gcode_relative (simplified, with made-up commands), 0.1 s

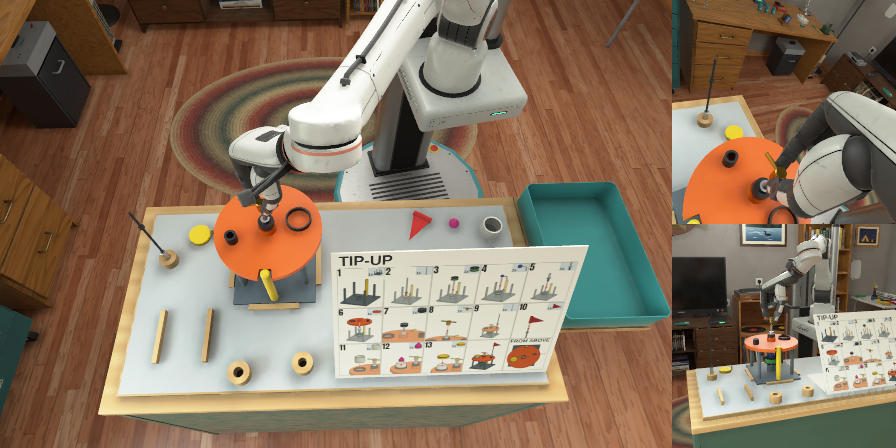R 488 -545 248, 7 -11 -99, -87 -49 0, 2, tips 22 51 176, 23 83 178, 9 64 89, -15 61 80, -31 60 72. Camera 920 -484 892, -48 9 -87, 20 98 -1

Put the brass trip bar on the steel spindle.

G91 G1 X0.1 Y0.4 Z-0.6 A0.0 B-0.2 C-0.8 S0.6
